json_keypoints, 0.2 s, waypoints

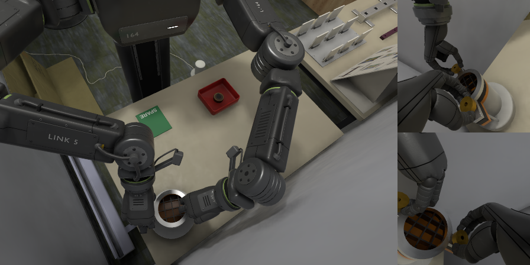R 575 -162 170, 0 0 -100, 94 -34 0, 19, tips 13 24 104, 20 56 105, 5 57 105, -8 35 48, -18 34 43. L 596 -54 170, -1 -1 -100, 9 100 -1, 18, tips 13 -25 104, 20 -56 105, 5 -54 105, -9 -34 48, -18 -34 43. Base. Camera 640 -125 722, -35 24 -90, 38 92 10
{"right": {"points": [575.1, -161.7, 290.1, 556.1, -155.5, 170.1, 593.2, -168.8, 170.1], "thumb": [13.3, 24.3, 103.7], "index": [20.1, 55.7, 104.7], "middle": [5.3, 56.8, 104.9], "ring": [-8.1, 35.4, 47.7], "little": [-18.1, 34.3, 43.3]}, "left": {"points": [596.9, -52.7, 289.5, 597.6, -34.8, 169.3, 594.3, -72.9, 169.7], "thumb": [12.8, -24.5, 103.9], "index": [19.9, -56.3, 105.0], "middle": [5.4, -54.5, 104.7], "ring": [-8.6, -34.4, 47.9], "little": [-17.9, -34.0, 43.3]}, "base": [0.0, 0.0, 0.000]}

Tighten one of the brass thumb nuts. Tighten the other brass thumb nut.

{"right": {"points": [574.7, -162.2, 290.8, 563.0, -158.6, 170.9, 585.4, -166.6, 170.8], "thumb": [13.3, 38.3, 99.7], "index": [19.1, 49.8, 102.7], "middle": [5.3, 48.8, 101.9], "ring": [-9.1, 36.4, 46.7], "little": [-18.1, 35.3, 42.3]}, "left": {"points": [596.2, -53.2, 289.6, 596.4, -42.4, 169.6, 594.3, -65.7, 169.7], "thumb": [14.7, -39.1, 99.5], "index": [18.7, -46.6, 102.2], "middle": [5.2, -46.9, 101.8], "ring": [-8.6, -35.1, 47.2], "little": [-17.8, -34.7, 42.5]}, "base": [0.1, 0.0, 0.000]}
